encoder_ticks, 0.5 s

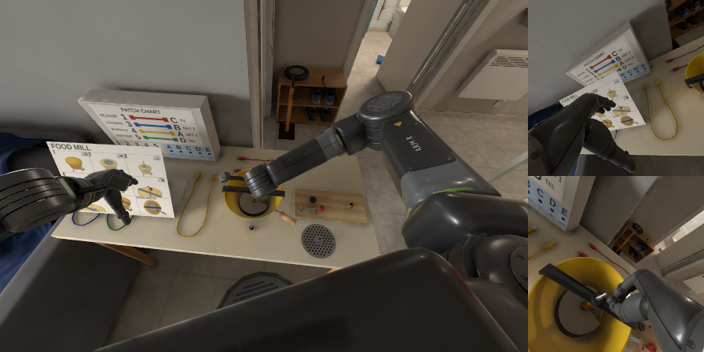R joints 81 27 -117 111 36 -83 122, 421 -109 880, -1 0 -100, 93 -38 -1, 0, tips 15 45 123, 24 51 126, 6 52 124, -10 42 58, -21 41 53. L joints 77 72 -86 135 47 -72 70, 386 254 1028, 0 0 -100, -100 0 0, 96, tips 15 12 123, 21 -106 124, 4 -106 125, -13 -107 122, -28 -104 102. Torso joints 385. Base. Head -16 54. Camera 62 -18 1467, 56 -16 -81, -27 -96 0
2967,2355,722,3317,2457,1101,3441,0,15,45,123,24,51,126,6,52,124,-10,42,58,-21,41,53,2925,2870,1075,3589,2585,1229,2843,96,15,12,123,21,-106,124,4,-106,125,-13,-107,122,-28,-104,102,385,0,0,2048,1870,2666

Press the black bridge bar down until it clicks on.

2973,2358,727,3322,2464,1097,3438,34,15,22,125,23,72,125,6,72,125,-10,41,66,-22,40,58,2924,2870,1075,3589,2584,1229,2843,96,15,12,123,21,-106,124,4,-106,125,-13,-107,122,-28,-104,102,385,0,0,2048,1870,2665
